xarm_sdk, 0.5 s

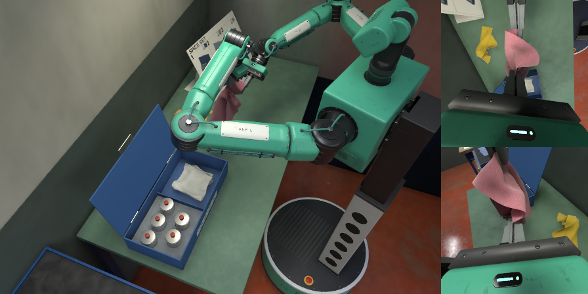R 524 75 1145, -3 86 -51, 100 4 0, 2. L 517 155 1232, 15 -5 -99, -98 14 -16, 2. Base. Camera -140 946 2135, 42 -46 -78, -75 -66 -1
right.set_servo_cartesian([524.2, 74.7, 1145.1, 179.5, -59.0, 92.5])
right.set_gripper_position(14)
left.set_servo_cartesian([516.8, 154.5, 1232.1, -170.8, -1.6, -98.4])
left.set_gripper_position(16)
base.move(0.0, 0.0, 0.0)

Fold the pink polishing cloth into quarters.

right.set_servo_cartesian([526.9, 49.4, 1186.5, 179.6, -52.6, 98.1])
right.set_gripper_position(0)
left.set_servo_cartesian([513.8, 167.5, 1216.4, -175.8, -13.5, -91.3])
left.set_gripper_position(0)
